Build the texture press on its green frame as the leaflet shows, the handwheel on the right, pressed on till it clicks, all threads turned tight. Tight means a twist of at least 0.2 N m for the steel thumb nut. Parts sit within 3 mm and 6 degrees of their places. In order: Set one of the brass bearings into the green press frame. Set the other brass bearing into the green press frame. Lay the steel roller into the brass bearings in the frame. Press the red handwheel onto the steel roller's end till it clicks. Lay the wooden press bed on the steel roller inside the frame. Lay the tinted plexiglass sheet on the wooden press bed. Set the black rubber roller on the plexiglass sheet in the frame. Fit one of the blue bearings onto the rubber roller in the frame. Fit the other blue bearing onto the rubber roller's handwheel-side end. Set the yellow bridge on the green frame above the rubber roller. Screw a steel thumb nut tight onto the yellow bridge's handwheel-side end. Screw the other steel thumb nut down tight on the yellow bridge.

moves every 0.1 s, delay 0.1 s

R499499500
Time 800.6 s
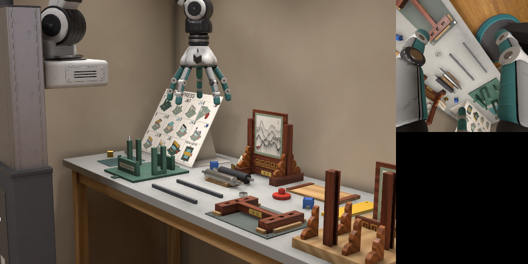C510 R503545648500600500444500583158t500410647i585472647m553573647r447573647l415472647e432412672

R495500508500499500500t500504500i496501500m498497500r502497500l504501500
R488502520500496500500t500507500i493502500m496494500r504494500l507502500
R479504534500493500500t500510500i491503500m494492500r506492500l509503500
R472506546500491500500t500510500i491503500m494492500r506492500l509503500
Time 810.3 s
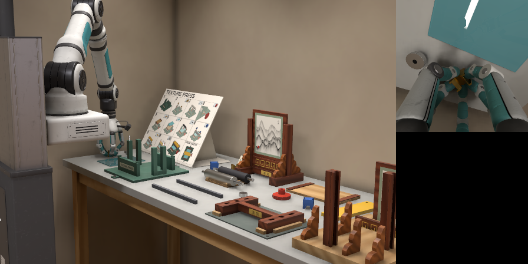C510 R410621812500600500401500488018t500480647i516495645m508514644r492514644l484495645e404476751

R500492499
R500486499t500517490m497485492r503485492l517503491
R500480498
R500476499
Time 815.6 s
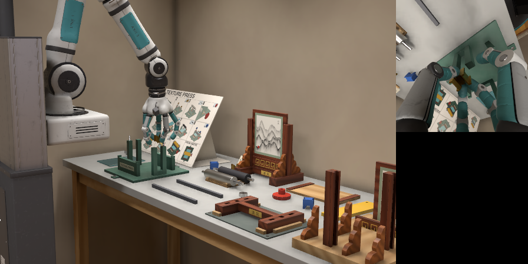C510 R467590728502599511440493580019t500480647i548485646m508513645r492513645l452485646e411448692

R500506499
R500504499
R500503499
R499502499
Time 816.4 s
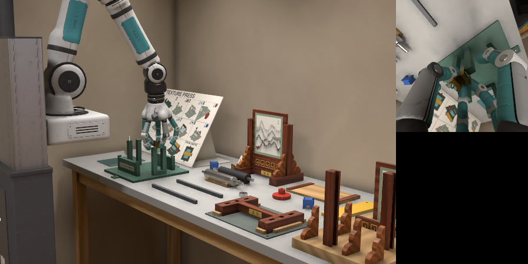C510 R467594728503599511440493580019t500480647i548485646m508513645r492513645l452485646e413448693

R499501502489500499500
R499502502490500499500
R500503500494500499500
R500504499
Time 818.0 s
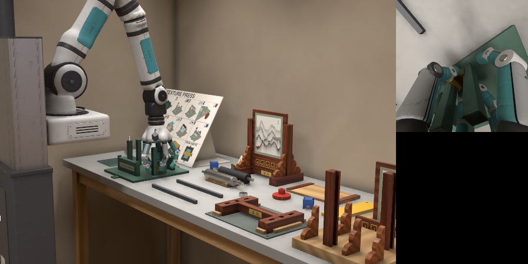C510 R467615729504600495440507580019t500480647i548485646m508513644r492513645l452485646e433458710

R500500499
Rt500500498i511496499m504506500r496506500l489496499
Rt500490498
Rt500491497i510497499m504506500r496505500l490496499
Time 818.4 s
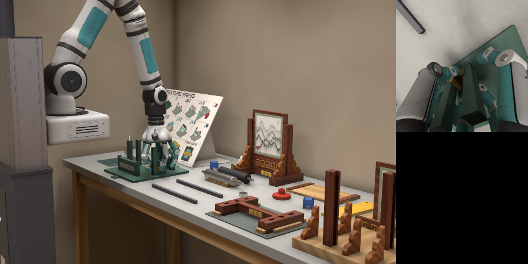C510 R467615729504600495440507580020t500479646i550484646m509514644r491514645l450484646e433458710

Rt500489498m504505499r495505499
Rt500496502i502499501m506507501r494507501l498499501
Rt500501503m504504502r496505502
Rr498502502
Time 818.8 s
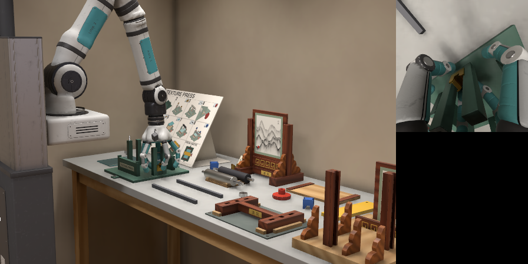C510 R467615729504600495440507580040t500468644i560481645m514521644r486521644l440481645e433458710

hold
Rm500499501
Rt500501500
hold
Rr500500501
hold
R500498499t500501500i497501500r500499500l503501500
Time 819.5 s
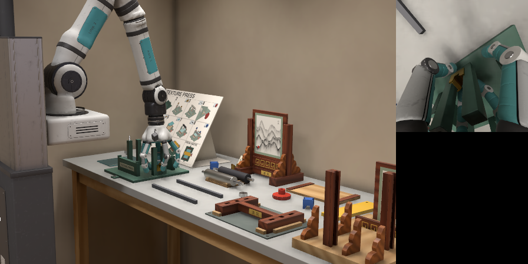C510 R467615729504600495440507580041t500472647i560480646m517523647r483523647l440481646e433458710

R500487499i494502501l506502501
R500473499i491503501l509503501
R499462498i490503500l510503500
R499458498i489504500l511503500
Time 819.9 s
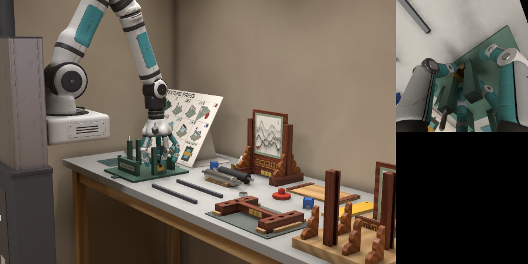C510 R467607729504600495440507580040t500473647i553483647m517523647r483523646l446483647e428455707

R500460499500501500500i489504500l511503500
R502466500500504500500i489504500l511504500
R506478501500511500500i489503500l511504500
R509488502500517499500i489503500l511504500
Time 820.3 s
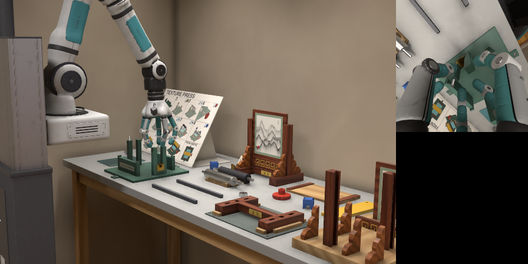C510 R467592729504600495444507582040t500473647i540487647m517523647r483523646l459487647e414449697

R511493503500520499500i489504500l511504500
R511494503500521499500t500502499i498501499m498497499r502498499l502501499
R510494502500521499500t500508497i493503496m493490496r507491496l508502496
R510493502501520498500t500499500i497501500m500500501r500500501l503500500
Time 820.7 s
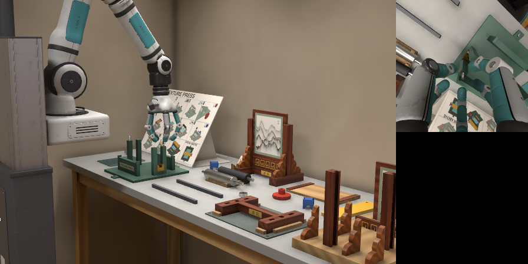C510 R472589730504600493471507595037t500474646i531490646m516521646r484521646l469490646e414449697

R510494502501520498500t500497501m502503501r498502501
R510494502500520498500i499500502l501500502
R510494502500520499500i498500501l502501501
R510494503501520498500l502501500
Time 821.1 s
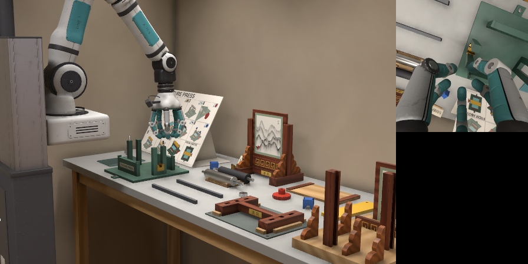C510 R476586731504600492501507600038t500473646i528491647m516522646r484521646l472491647e416449697

R510495502501520498500
R510495502501520498500
R511496502501521498500
R511497502501521498500
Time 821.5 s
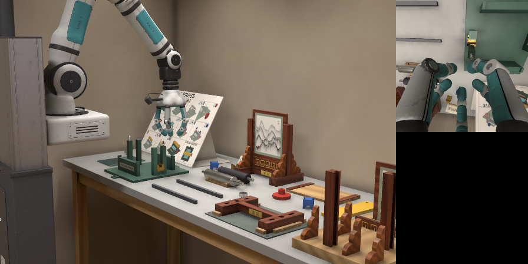C510 R481584733505600492531506595039t500473646i526491647m516523646r484522646l474491647e417450698

R510497502501520498500
R510497503501520498500
R510498503501520498500
R511499502502521499500
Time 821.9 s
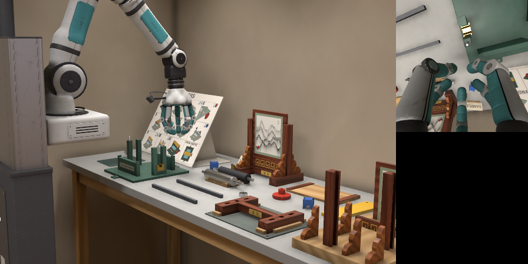C510 R485583734505600492559503581039t500473646i526491647m516523646r484522646l474491647e420451699

R513499502502524498500
R516500503502529497500
R520503505503536497500
R523506506505542497500
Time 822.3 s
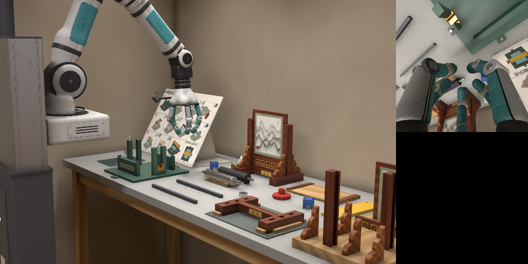C510 R492583736505600493585499552039t500473646i526491647m516523646r484522646l474491647e423452701

R524510507505545497500
R525513507505545497500
R525515506506545498500
R525517506507545498500
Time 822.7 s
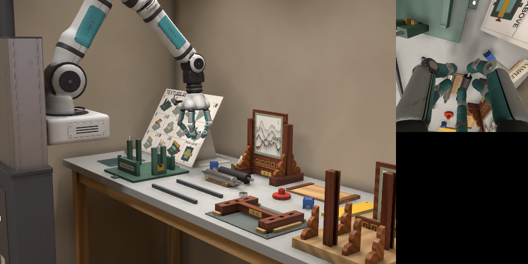C510 R503589739506600496599494488039t500473646i526491647m516523646r484522646l474491647e432456705

R528519508506544498500
R531521511506543499500
R536522516505538499500
R539522521503530499500
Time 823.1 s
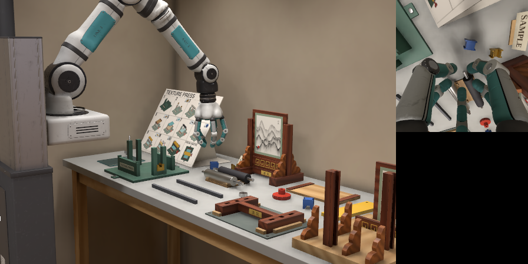C510 R516597744506600501572496430039t500473646i526491647m516523646r484522646l474491647e444464709

R539520525499515498500
R536517527497501498500
R528512524496491498500
R520508519496488498500
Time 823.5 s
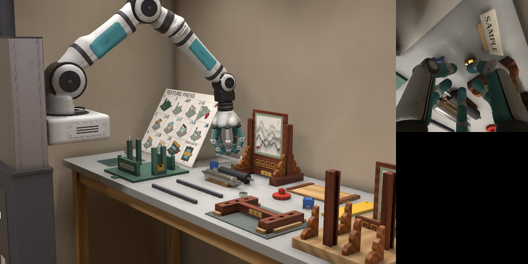C510 R532606755508600498559494419039t500473646i526491647m516523646r484522646l474491647e456478717

R511503510497492499500
R504500502499497499500
R500498499
hold
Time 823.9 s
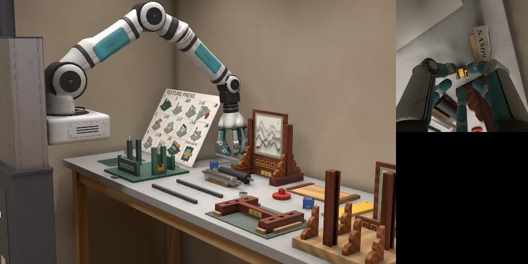C510 R536608759509599495566490426039t500473646i526491647m516523646r484522646l474491647e460484721

hold
hold
R501503495499506501500
R503508490498512502500
R504513490498513502500
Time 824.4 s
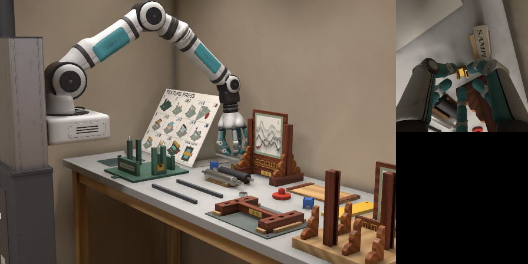C510 R536608758509599494564490424039t500473646i526491647m516523646r484522646l474491647e460485721

R503516492498510501500
R501518494499506501500
R501519496
R500516497
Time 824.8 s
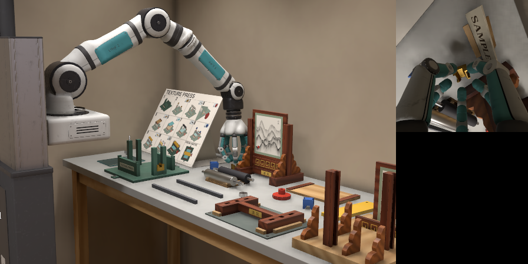C510 R538615755505599491552489415039t500473646i526491647m516523646r484522646l474491647e464490721

R500510498
R500504499
hold
hold
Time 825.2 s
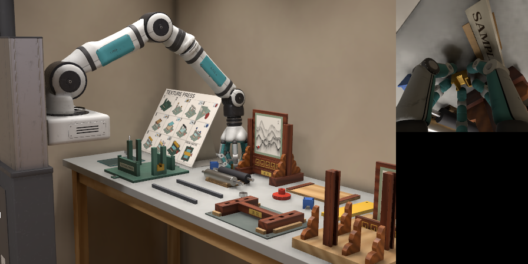C510 R538620754505599491552489415039t500473646i526491647m516523646r484522646l474491647e465493722

R499499499
Rt500501500i498501499m499499500r501499500l502501500
Rt500505500i494502499m497496500r503497500l505502500
Ri495502500
Rt500505500i496502500m497496500r503497500l505502500
Rt500505500i496502500m497496500r502496500l505502500
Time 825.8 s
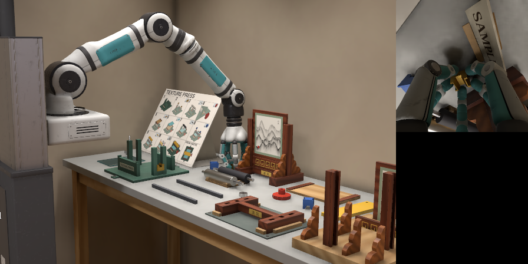C510 R538620754505599491552489415032t500477646i522493647m514520647r486519646l478493647e465493722

Rt500505500i495502500m497496500r502496500l505502500
Rt500505500i495501500m500500499r503496500l501500499
Rt500501500i500499500m500500499r503496500
Rt500503498i494501497m496494497r502497498l508502497
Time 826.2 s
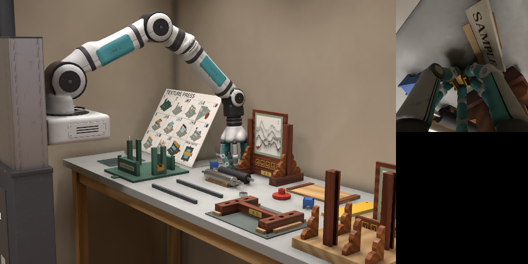C510 R538620754505599491552489415025t500482647i519494648m513518647r488516647l479493648e465493722

Rt500508495i486504492m491487493r506490493l516505492
Rt500514492i479506488m487482489r510485489l523507488
Rt500515492i479506488m486484489r511484489l524508486
Ri480503489m487491492r509485490
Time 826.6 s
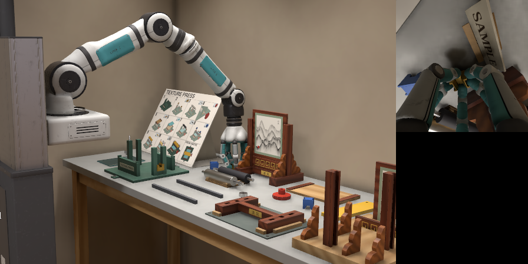C510 R538620754505599491552489415015t500484645i517498646m510509643r491514645l480495647e465493722

Rt500512493i480501488m490496495r508484490l524505486
Rt500511494i479500488
Rm490496495r507483490
hold
R499500499i479499488m489497495r507483489l525504486
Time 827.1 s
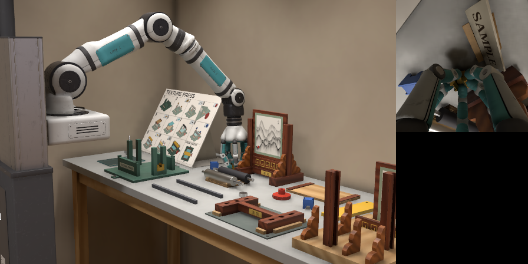C510 R538620754505599491552489415014t500485645i517498646m510509643r491514645l480495647e465493722

R499496500
R499491500i479498488m489498496
R499485500
R498481500t500512493i480495489m492498497r508483489l526507484
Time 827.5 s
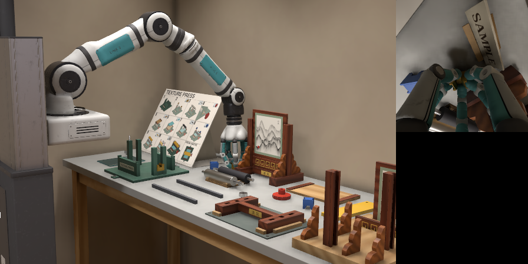C510 R538618754505599491552489415014t500485645i516499645m508510643r490513645l480493648e465492722

R498478501
R499478502
R496482505i480493490m492499498
R492487508
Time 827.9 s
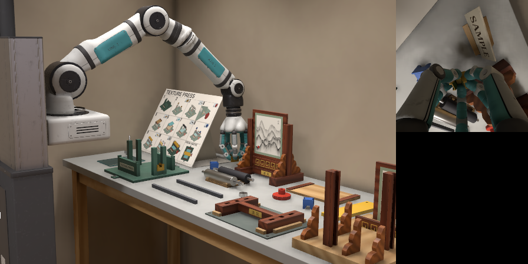C510 R537610755505599491552489415014t500485645i516499645m507510644r490513645l479493648e462487721

R494493506i479492489m493500497r509483488l526508483
Rm493501498
hold
R499499499
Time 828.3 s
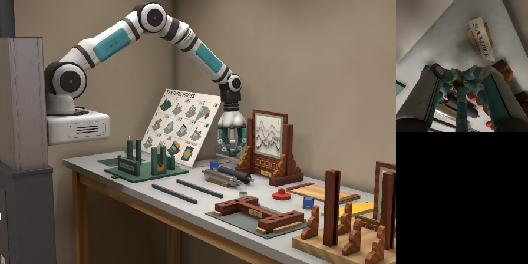C510 R536607758505599491552489415014t500485645i516498645m508510644r490513645l479493648e460485721

R499499499i501498499l507502496
Ri504499500m494501499r505489493l496499500
hold
Rt500510494i504498500m495497497r508490493l496499500
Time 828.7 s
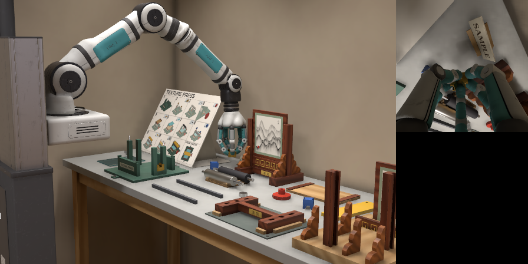C510 R535607758505599491552489415015t500487644i519497645m506513645r487513646l477493648e460485721

Rt500508496m497495497r510491493l495498501
Rt500507496i504499500r511491493l494498502
Rt500506496i504499500m496496497r507495496l493498502
Ri504499500l494498501
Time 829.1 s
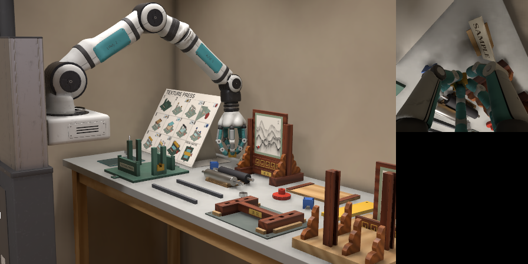C510 R535607758505599491552489415015t500488643i523495645m507513645r487514646l471491649e460485721

hold
hold
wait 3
R499498499
hold
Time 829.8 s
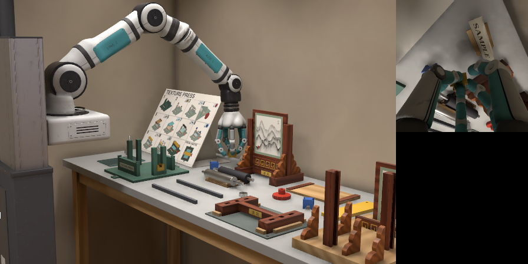C510 R535607758505599491552489415014t500489642i526494645m506513645r487514646l466489650e460485721

hold
hold
R499486499500499500500i510497502m495497498l489496501
R500471499499498500500i510497501m495498498
R500455499498498500500i510497501m495499498l489496500
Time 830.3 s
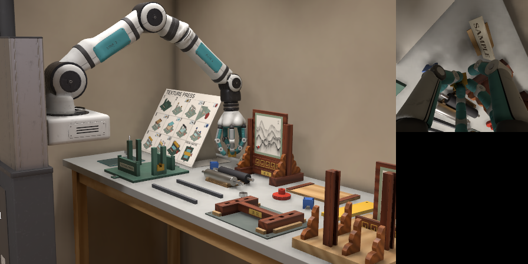C510 R535605758505599491552489416014t500489642i528494645m506514645r487514646l464489650e460484721

R499446499498497501500i510497500l489497499
R496441500498496502500i511497500l489497499
R492442500498496502500i511496500m495499498l489496499
R483446500497496502500
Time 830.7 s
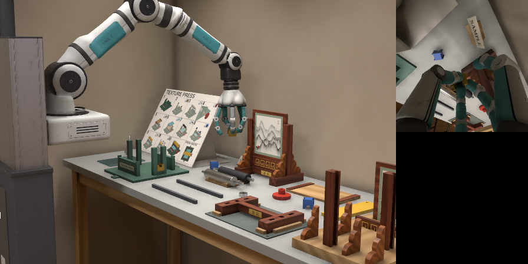C510 R535584758504599488556488418015t500490642i541490646m506514646r486515647l450484650e453476718

R472451500497496502500
R459461501497496502500
R450473501497495502500
R445485501497496502500
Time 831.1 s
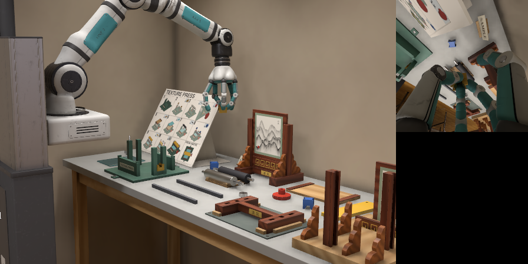C510 R523563758503599485562486423015t500490642i548487646m505515646r486515647l443481649e442465715

R442493502498497502500
R441499502498496502500
R442503501498496502500
R443508501498497502500
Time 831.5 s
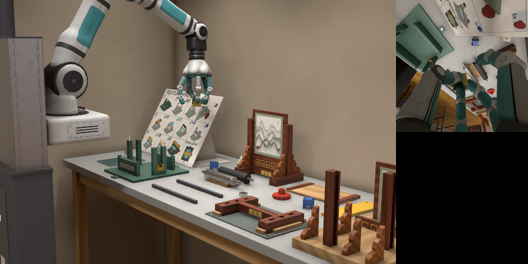C510 R499559760502598481567485427015t500490642i548487646m505515646r486515647l443481649e427456711

R443513501498497502500
R445518501498496503500
R447522501498496503500
R449526502498497502500
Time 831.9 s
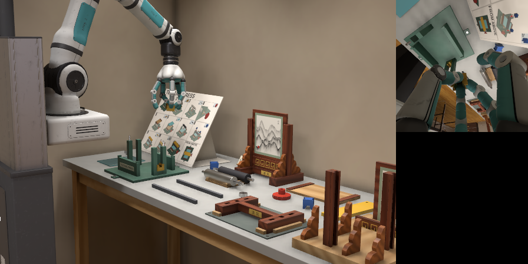C510 R474565761501598478571484431015t500490642i548487646m505515646r486515647l443481649e417452708

R451530501498497502500
R454533500499497502500
R458533500499497502500
R468526500499498502500
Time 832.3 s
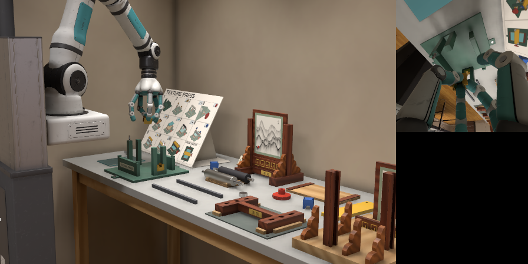C510 R453578762500597475575484436015t500490642i548487646m505515646r486515647l443481649e413452711

R478517500499499502500
R489508499500499501500
hold
hold
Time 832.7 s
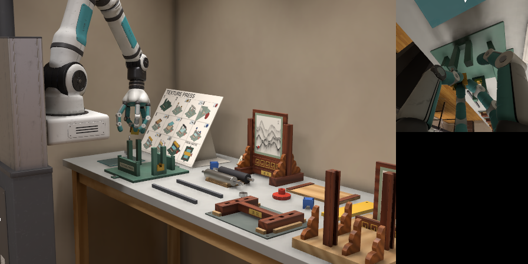C510 R443587763499596474577484438015t500490642i548487646m505515646r486515647l443481649e412453715

hold
R500504500500501501500
R500510500
R500511499
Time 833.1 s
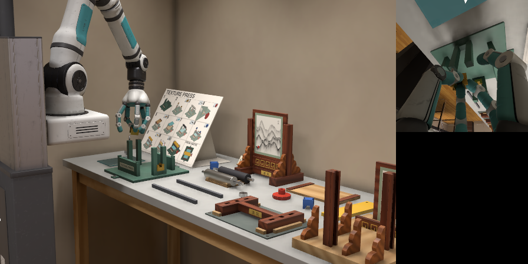C510 R443588763498597474577484438015t500490642i548487646m505515646r486515647l443481649e412453716

R500508498
R500506498
R500504499
R500503499
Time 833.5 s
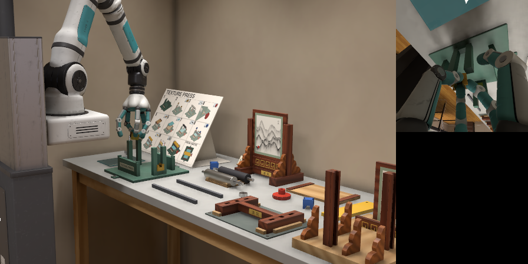C510 R443592763498596474576485437015t500490642i548487646m505515646r486515647l443481649e414455719

R500502499
hold
R502500498501500500500
R502500497505500501500
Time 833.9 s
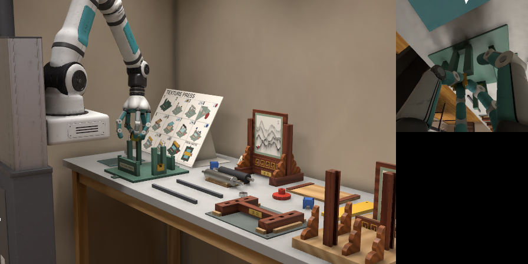C510 R443593763498596474576485437015t500490642i548487646m505515646r486515647l443481649e415455719

R501501496509500501500
R501501496511500501500
R500502496510500501500
R499504497507500500500
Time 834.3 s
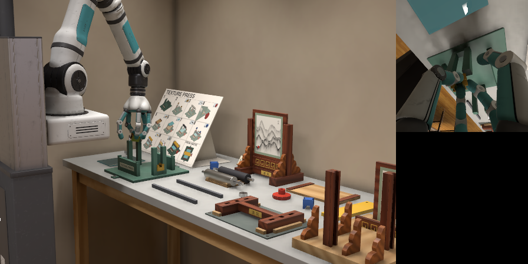C510 R444593762497599484577492436015t500491641i548487646m505515646r486515647l443481649e414453715

R498506498503500500500
R498506498i511497499m495498498l499500500
Rm495499498r507491495
Rt500502499i510497499
